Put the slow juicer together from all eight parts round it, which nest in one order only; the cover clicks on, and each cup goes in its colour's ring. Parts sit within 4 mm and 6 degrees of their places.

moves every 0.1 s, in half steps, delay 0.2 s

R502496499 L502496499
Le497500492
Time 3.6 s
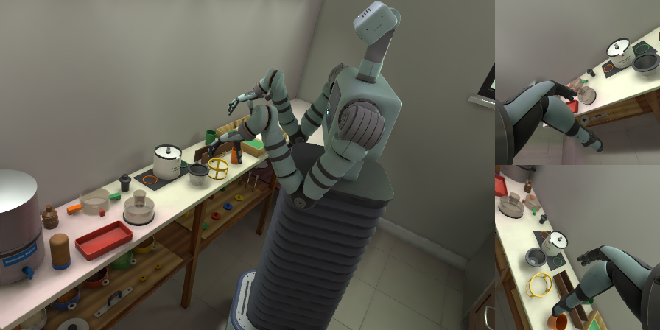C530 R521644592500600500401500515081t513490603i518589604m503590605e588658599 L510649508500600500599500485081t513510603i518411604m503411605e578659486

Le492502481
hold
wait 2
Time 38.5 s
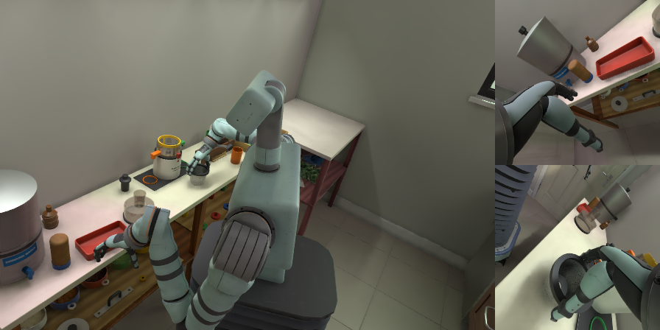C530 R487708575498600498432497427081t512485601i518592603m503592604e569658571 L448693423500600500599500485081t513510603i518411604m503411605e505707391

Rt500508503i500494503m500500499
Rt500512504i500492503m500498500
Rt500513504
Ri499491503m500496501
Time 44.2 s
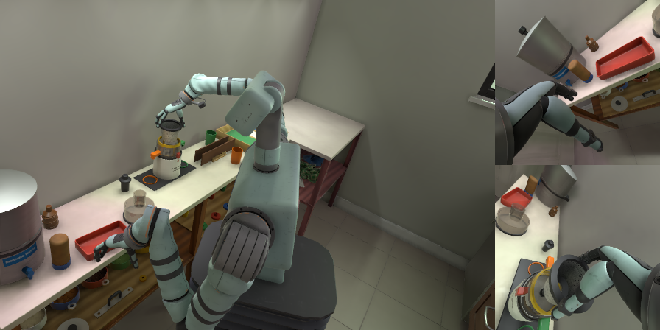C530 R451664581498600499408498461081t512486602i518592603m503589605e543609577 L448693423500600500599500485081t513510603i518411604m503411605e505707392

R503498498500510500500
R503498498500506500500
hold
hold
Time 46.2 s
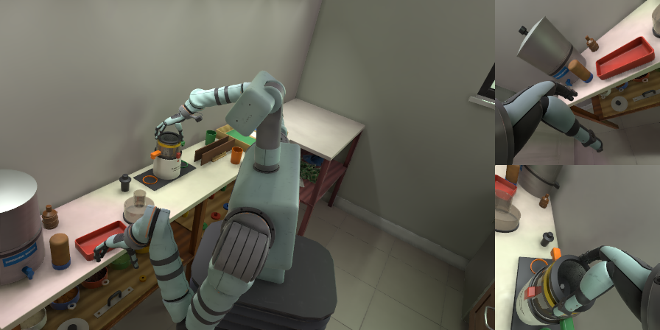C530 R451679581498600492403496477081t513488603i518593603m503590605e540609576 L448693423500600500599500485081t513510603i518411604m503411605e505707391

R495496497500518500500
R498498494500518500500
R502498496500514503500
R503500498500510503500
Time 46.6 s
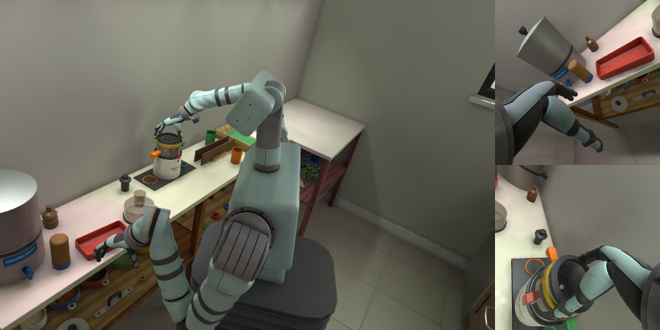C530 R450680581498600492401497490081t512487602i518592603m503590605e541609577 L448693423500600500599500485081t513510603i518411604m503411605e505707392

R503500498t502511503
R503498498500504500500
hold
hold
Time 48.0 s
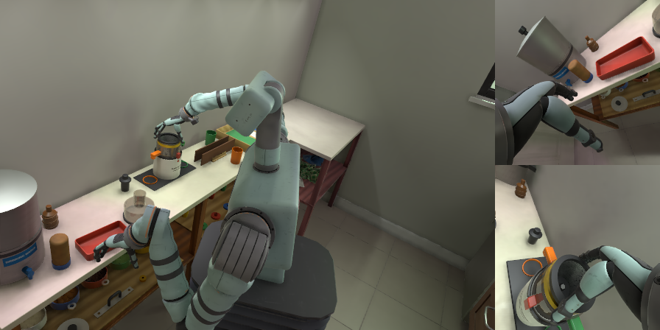C530 R451680581496600492400496499081t512482600i518595602m503594603e543610577 L448693423500600500599500485081t513510603i518411604m503411605e505707392

Rt501503501i500502498
Ri500500499
Ri500500499
hold
Ri500502498
hold
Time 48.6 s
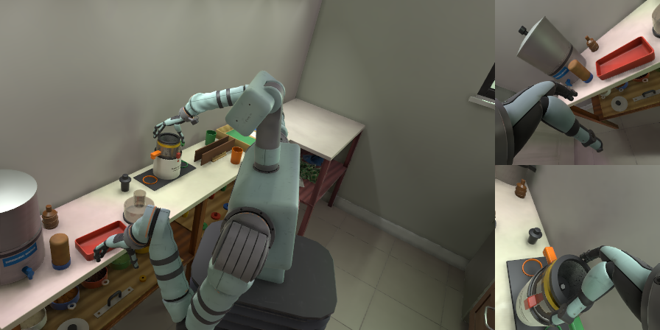C530 R451680581496600492400496499081t513481599i518596601m503598600e543610577 L448693423500600500599500485081t513510603i518411604m503411605e505707392

Ri500503498
hold
R502488499
R502480499
R503474498503502500500
R503472498506504498500
R502474496506506495500
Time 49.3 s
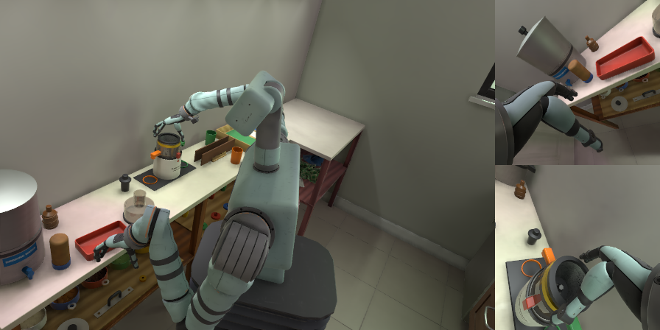C530 R451678581496600492400496499081t513481599i517596601m503598600e544611577 L448693423500600500599500485081t513510603i518411604m503411605e505707392

R502478496508508494500
R500482497508508497500
R502484499506506498500
hold
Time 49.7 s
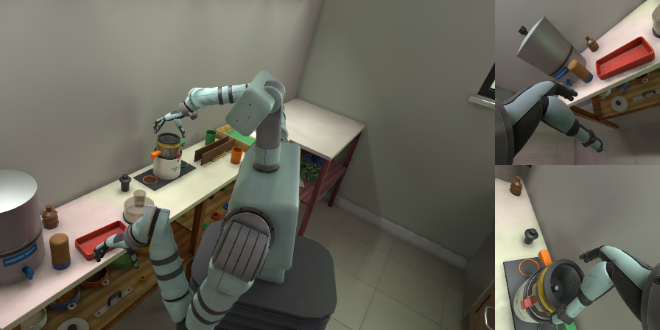C530 R451674581499600496400499503081t513481599i517596601m503598600e545611577 L448693423500600500599500485081t513510603i518411604m503411605e505707392

hold
hold
hold
Re501510504
Re502520506
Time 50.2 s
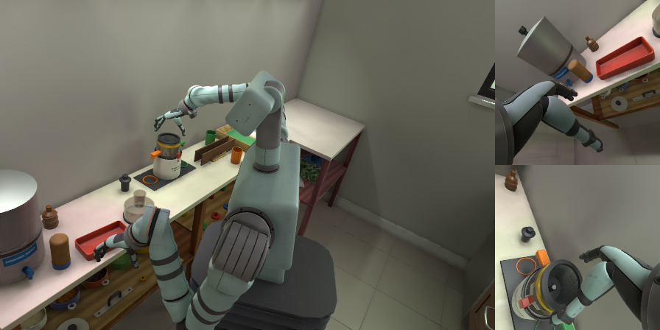C530 R451672581500600499400500506081t513481599i517596601m503598600e545611577 L448693423500600500599500485081t513510603i518411604m503411605e505707392

Re503526508
Re505536509
Re506548511
Re504570512
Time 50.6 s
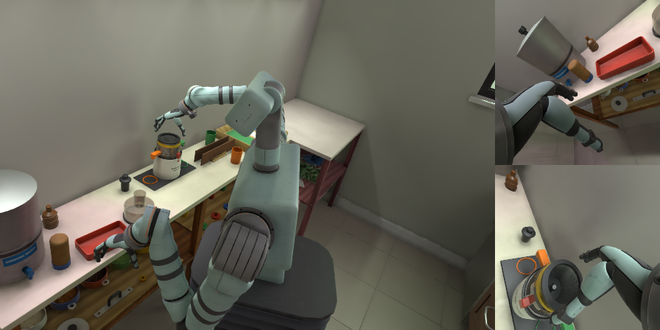C530 R451672581500600499400500506081t513481599i517596601m503598600e546615578 L448693423500600499599500485081t513510603i518411604m503411605e505707392

R502496496e499588511
Re495598504
Re488602497
R502496496e477604490
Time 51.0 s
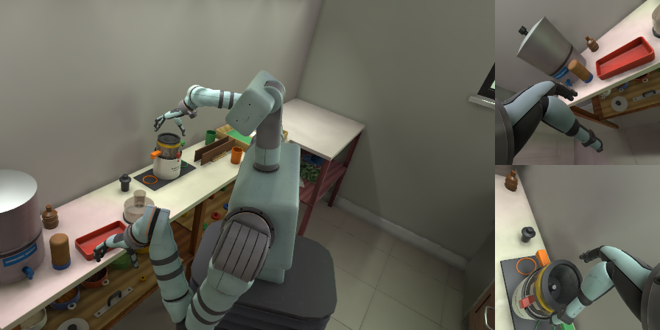C530 R451672581500600499400500506081t513481599i517596601m503598600e548630580 L448693423500600500599500485081t513510603i518411604m503411605e505707391

Re468604482
Re457598475
R502496499502500499500e460574476
R502498499e477534487
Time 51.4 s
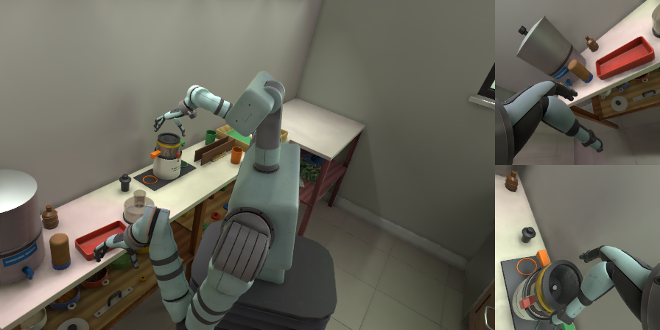C530 R451672581500600499400500506081t513481599i517596601m503598600e543653578 L448693423500600500599500485081t513510603i518411604m503411605e505707392

Re492508496
hold
R503496498
Rt500502501i500498501m500499501
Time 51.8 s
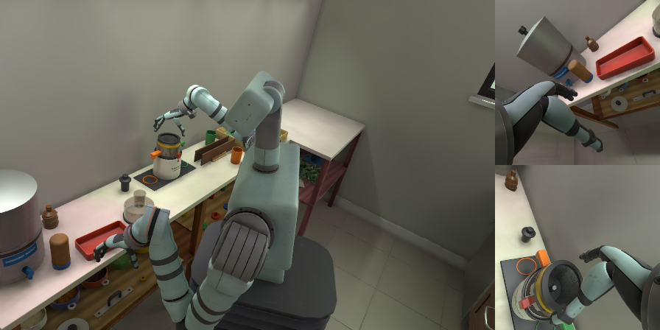C530 R451672581500600500400500506081t513481599i517596601m503598600e538663575 L448693423500600500599500485081t513510603i518411604m503411605e505707392

R496492488t500507504i500487504m500493504
R487486477t500511506i500482504m500488505
R472484458500498500500t500510505m500488504
R457484437500496500500t500511503i500491500m500489502
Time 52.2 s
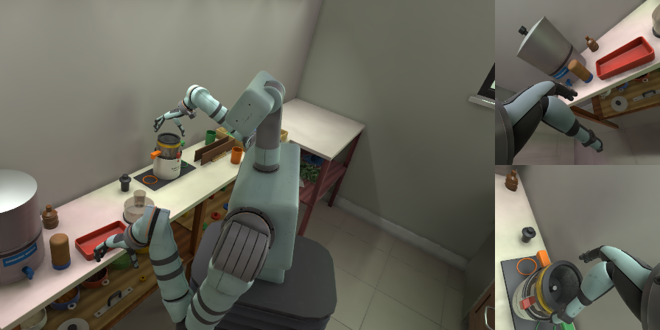C530 R450672580500600500400500506081t512483600i517592603m503597601e538662575 L448693423500600500599500485081t513510603i518411604m503411605e505707391

R449488423500492500500t500511501i500492499m500490500e443494496
R444494417498492501500t500510500i500491499m500488500e436502490
R443500415498492501500t500511500i500490500m500488500e432506485
R444504414501490502500t500511500i501488500m500488500e429512478
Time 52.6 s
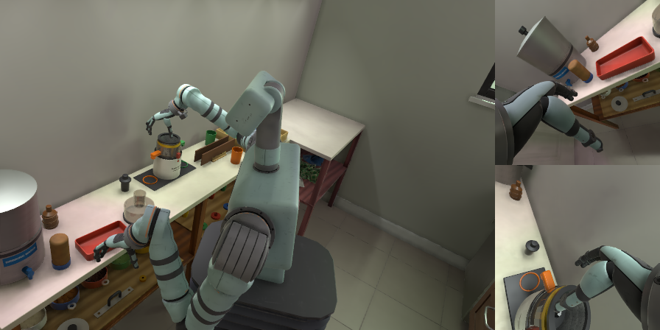C530 R443670570501600500400501504073t512494604i517576606m503584605e529659576 L448693423500600499599500485081t513510603i518411604m503411605e505707391

R444508414500490503500t500512500i501495500m500488500
R443510415498490501500t500511500i500495500m500488500
R443514415498490501500t500510500i500497500m500495500
R443516415500490503500t500503500m500495500e429522452
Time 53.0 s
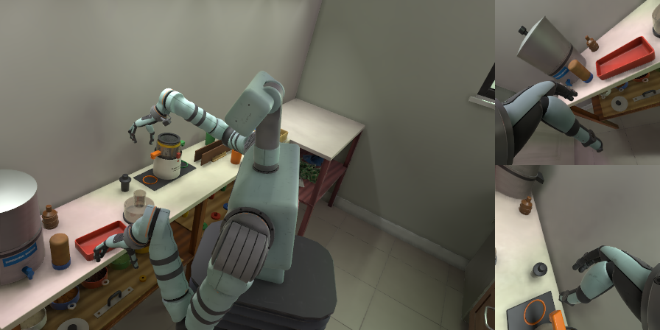C530 R429671550501600500400501497044t512509605i518562605m503568605e514661571 L448693423500600499599500485081t513510603i518411604m503411605e505707392

R443518415500492503500t500503500e432524447
R444520417500492500500i500498500m500499500e435518444
R446520416500490500500t501506499i500495499m500498500e438514442
R446520416500490503500t500501500i500499500m501500500e443514438
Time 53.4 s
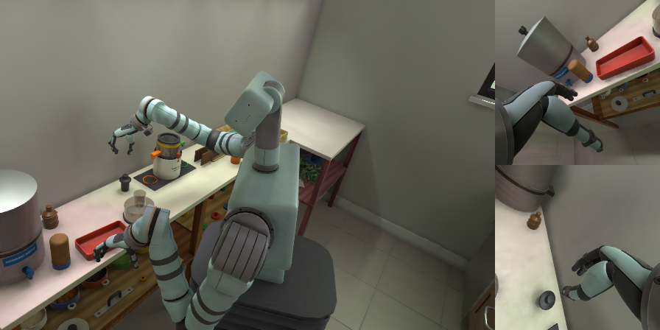C530 R416676532500600500401500490031t512516605i518560605m503560605e498664562 L448693423500600499599500485081t513510603i518411604m503411605e505707392

R445524418500492503500t500501500i500501500m500499500
R445526418500492500500
R445526418498490501500
R445526418500490503500
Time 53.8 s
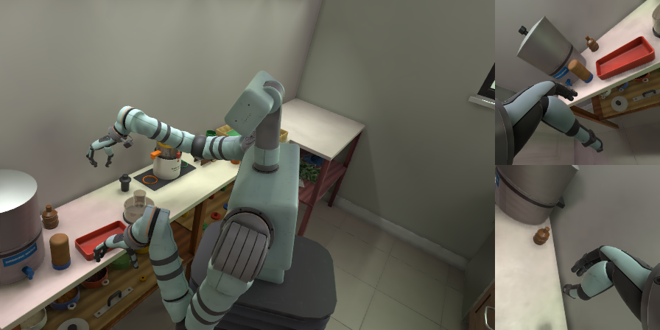C530 R403681514501600500401501483027t513519604i518558605m504559605e485666549 L448693423500600500599500485081t513510603i518411604m503411605e505707392

R446528420500492503500
R446532420498492501500
R449534423498492501500
R451534429501492502500
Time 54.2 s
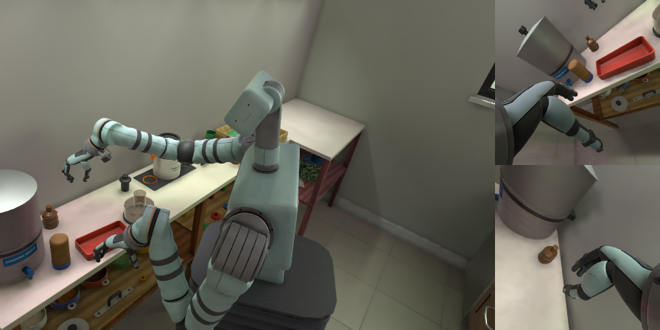C530 R390687496501600500403501476027t513519604i518559605m503559605e475665534 L448693423500600500599500485081t513510603i518411604m503411605e505707392

R462528443
R476520460
R489512480
R498504494
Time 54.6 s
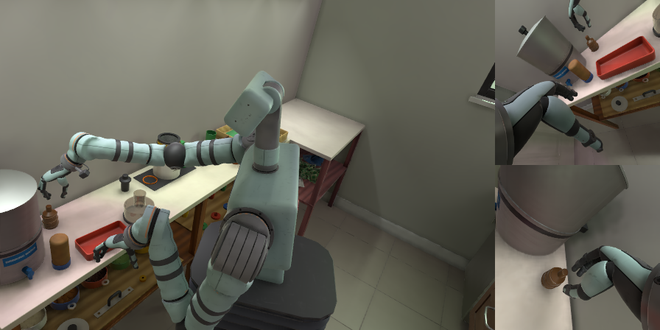C530 R380695481501600501404501471027t513519604i518559605m503559605e468661518 L448693423500600500599500485081t513510603i518411604m503411605e505707392

hold
R502498499
hold
hold
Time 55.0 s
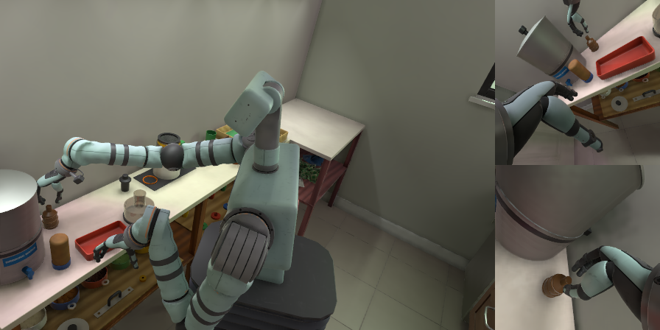C530 R378697478501600500404501471027t513519604i518559605m503559605e467660514 L448693423500600500599500485081t513510603i518411604m503411605e505707392

hold
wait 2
R502496503
R504496505
hold
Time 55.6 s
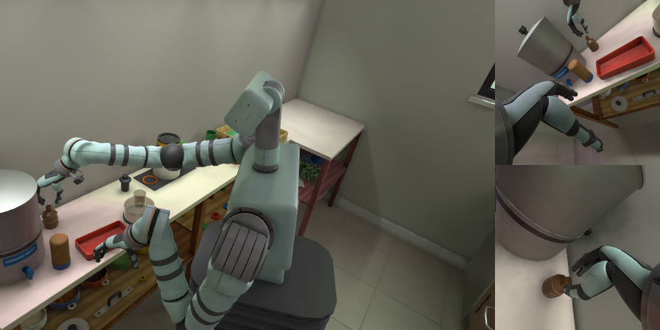C530 R377697478500600500404501471027t513519604i518559605m503559605e467660514 L448693423500600500599500485081t513510603i518411604m503411605e505707392

R503496500
hold
hold
R499502498
R494510499498500501500
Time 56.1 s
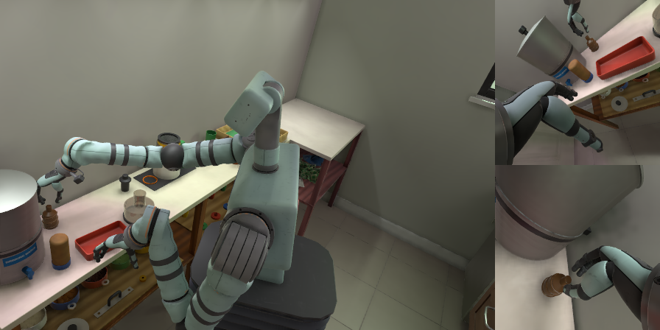C530 R377697478500600500404501471027t513519604i518559605m503559605e467660515 L448693423500600500599500485081t513510603i518411604m503411605e505707392

R496518501
R497524500
R500524500
R503520500
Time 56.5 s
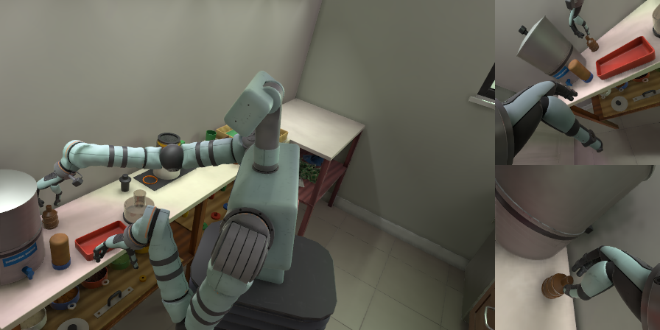C530 R376700478500600500404500471027t513519604i518559605m503559605e467660513 L448693423500600500599500485081t513510603i518411604m503411605e505707392

R503510500
hold
hold
Rt500502500i500498500m500499500
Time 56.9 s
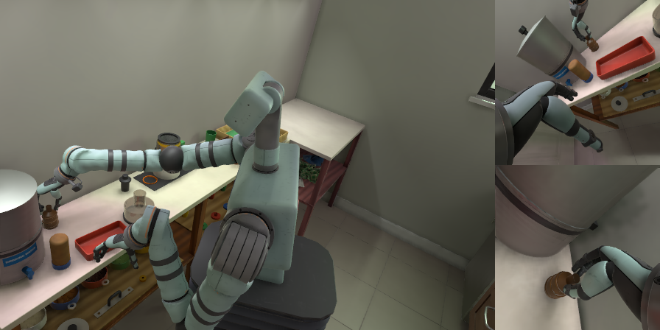C530 R376704478500600500404500471027t513519604i518559605m503559605e467661512 L448693423500600500599500485081t513510603i518411604m503411605e505707392

Rt500505500i500495500m500495500
Ri500495500
Rt500505500i500495500m500495500
Rt500504500i500495500m500495500
Rt500504500i500495500m500495500
Rt500504500i500495500m500495500
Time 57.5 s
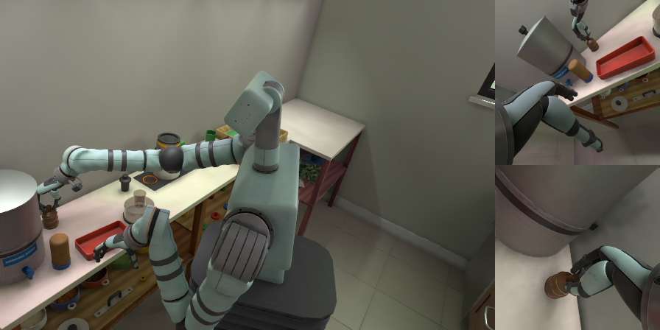C530 R376704478500600500404500471017t513524604i518553605m503554605e467661512 L448693423500600500599500485081t513510603i518411604m503411605e505707392

Rt500501500i500494500m500495500
Rt500503499i500498499m500499499
Rt500507498i499496498m500499499
Rt501513496i499495497m501498498
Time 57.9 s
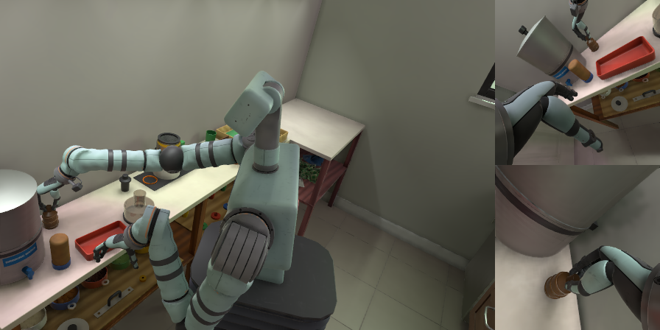C530 R376704478500600500404500471011t513525605i518549606m503549606e467661512 L448693423500600500599500485081t513510603i518411604m503411605e505707392

hold
Rt501508498i500496499
R504492499
R504486499i500495499
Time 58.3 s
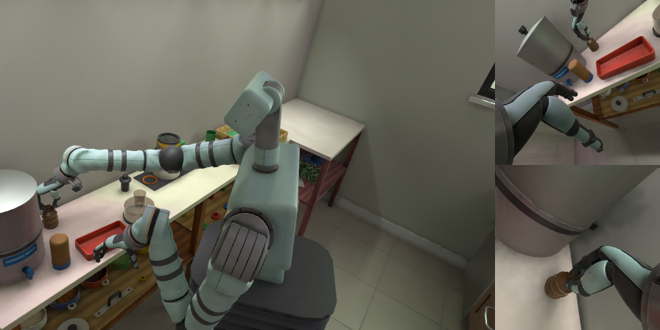C530 R376705478500600500404500471010t513528604i518549605m504551605e467661512 L448693423500600500599500485081t513510603i518411604m503411605e505707392

R503474500
R503462500
R503462500
R503466500
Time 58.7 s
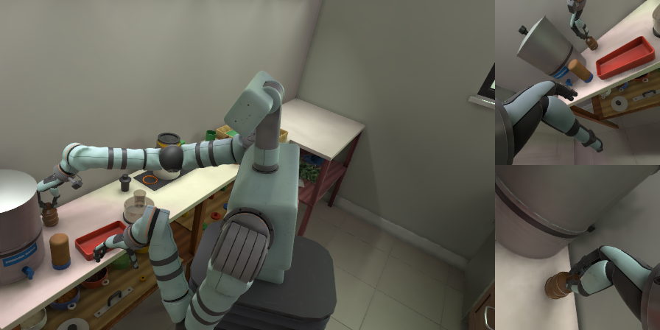C530 R376701478500600500404500471010t513527604i518549606m504551605e467660512 L448693423500600500599500485081t513510603i518411604m503411605e505707392

R504478499
R504490499t501509498i499495498m500496499
Rt501510497i499494498
Rt501511496m500495498
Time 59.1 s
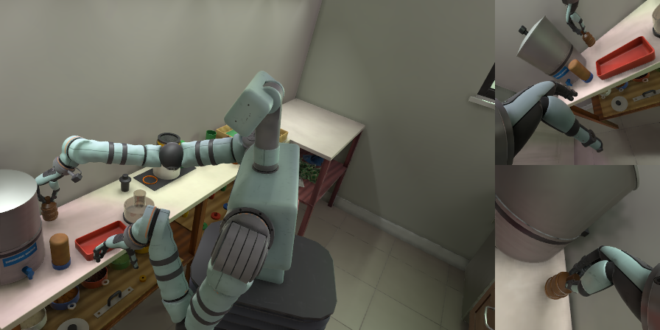C530 R376696478500600500404500471010t513527604i518549606m504551605e466659513 L448693423500600500599500485081t513510603i518411604m503411605e505707392

R504496502
R510490510t501510497
R518482519i500493497
R531470539500502500500
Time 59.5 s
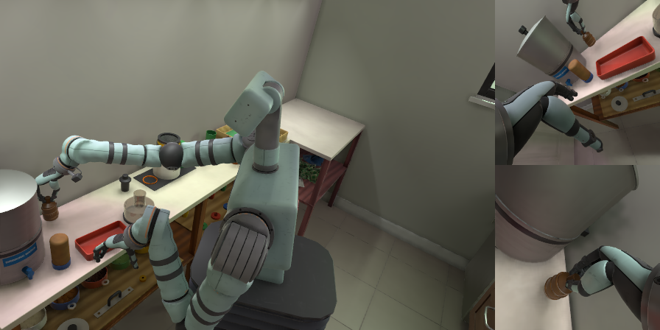C530 R376695479500600500404500471009t513528604i518549606m504550605e466659513 L448693423500600500599500485081t513510603i518411604m503411605e505707392

R546460561500504500500
R556454573500506500500
R558452576500508500500
R559452578499510498500
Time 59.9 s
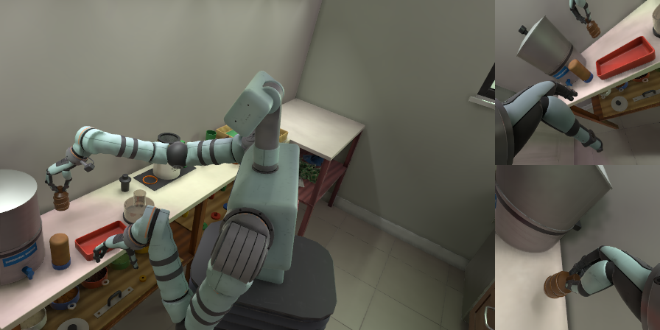C530 R384689489499600500404499473009t513527604i518548605m504550605e470663524 L448693423500600500599500485081t513510603i518411604m503411605e505707392

R561452579500510497500
R561454579500510497500
R561454579499510498500
R561456579500510500500
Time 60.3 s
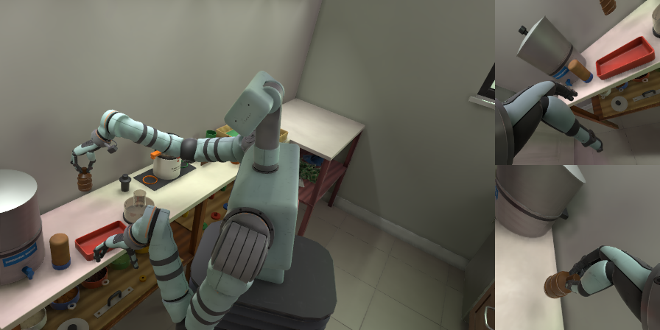C530 R396679506499600500402499480009t513527604i518548605m504550605e478665540 L448693423500600500599500485081t513510603i518411604m503411605e505707392

R559456581502510499500
R560456582500510497500
R562458581499510498500
R562460581499510498500
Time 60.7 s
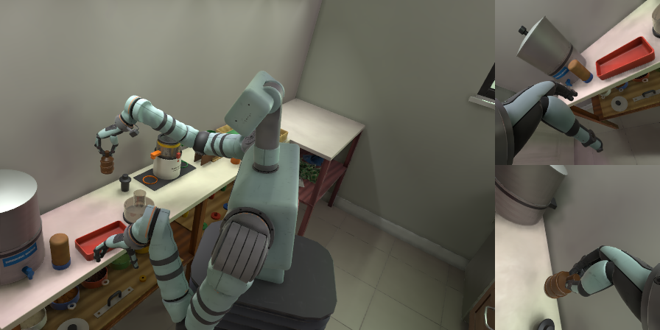C530 R409670524499600500401499488009t513527604i518548605m504550605e488663554 L448693423500600500599500485081t513510603i518411604m503411605e505707392

R562462581500510497500t501511497i499495499
R562464581502508499500
R562464581500508500500e564478539
R563466583499510498500e565482533
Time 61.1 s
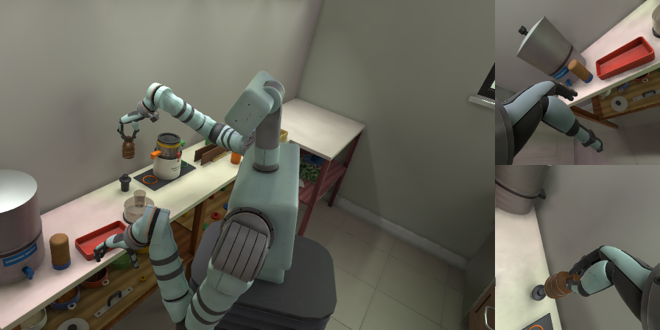C530 R423663542500600500400500495009t513527604i518549605m504550605e502658567 L448693423500600500599500485081t513510603i518411604m503411605e505707392

R563470583500510497500e566480529
R564474584502510499500e567484523
R564478584500510500500e566490519
R562488581500510500500e560500511
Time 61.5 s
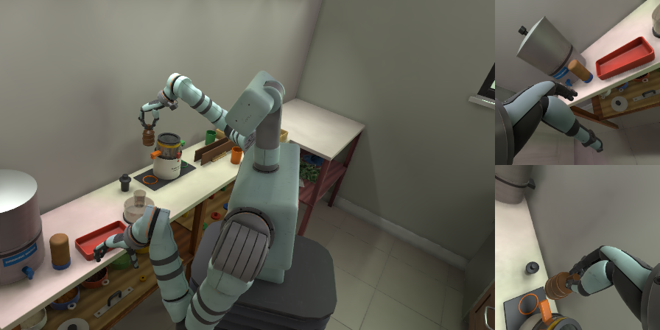C530 R436657560500600500400500501009t513528604i518549606m504550605e517653575 L448693423500600500599500485081t513510603i518411604m503411605e505707392

R557496575502508499500e549508504
R542502556
R526506533
R514502514
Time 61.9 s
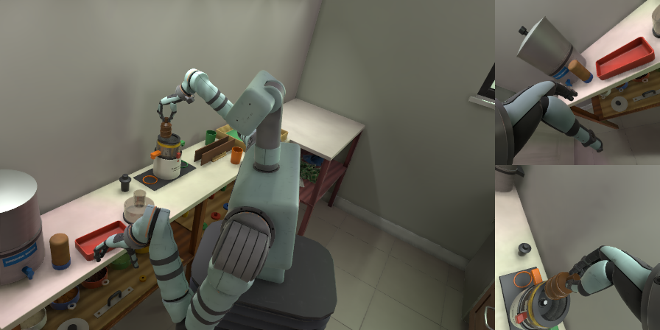C530 R449655577499600499400499507009t513528604i518549606m504550605e531653578 L448693423500600500599500485081t513510603i518411604m503411605e505707391

R507500505
hold
hold
hold
